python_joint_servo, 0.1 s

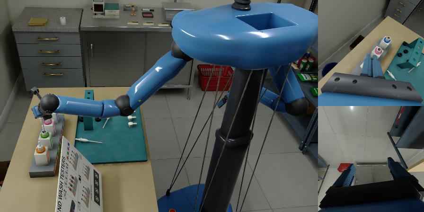R joints -4 -60 143 -3 -52 5, 211 -215 129, 52 0 -85, 0 100 0, 94. L joints 83 40 69 43 -90 116, 303 817 260, 70 15 -69, 21 -98 0, 6. Torso joints 793. Base. Camera -945 868 1160, 72 -39 -58, -43 -90 7
right.servo_j([-0.071, -1.050, 2.498, -0.051, -0.902, 0.092])
right.gripper.move(0.094)
left.servo_j([1.456, 0.689, 1.200, 0.752, -1.573, 2.025])
left.gripper.move(0.006)
torso.move(0.793)
base.move(0.000, 0.000, 0.000)

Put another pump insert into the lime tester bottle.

right.servo_j([-0.061, -1.051, 2.498, -0.044, -0.900, 0.080])
left.servo_j([1.455, 0.671, 1.138, 0.751, -1.512, 1.971])
left.gripper.move(0.000)
